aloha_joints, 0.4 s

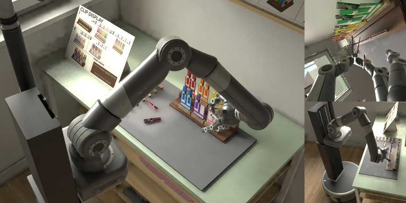R joints -1 50 -33 93 30 117 15, 609 5 193, -1 84 -55, -39 -51 -77, 2, tips 0 -16 175, 30 94 177, 0 10 177, -30 94 176. Torso joints 731. Base. Camera -231 -852 1361, 38 61 -69, 84 -54 0
[-0.016, 0.866, -0.574, 1.615, 0.525, 2.038, 0.261, 0.02, 0.000, -0.016, 0.175, 0.030, 0.094, 0.177, 0.000, 0.010, 0.177, -0.030, 0.094, 0.176, 0.731, 0.000, 0.000, 0.000]

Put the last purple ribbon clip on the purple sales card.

[-0.030, 0.923, -0.583, 1.591, 0.528, 2.278, 0.647, 0.00, 0.000, 0.002, 0.166, 0.030, 0.094, 0.177, 0.000, -0.016, 0.163, -0.030, 0.094, 0.176, 0.731, 0.000, 0.000, 0.000]
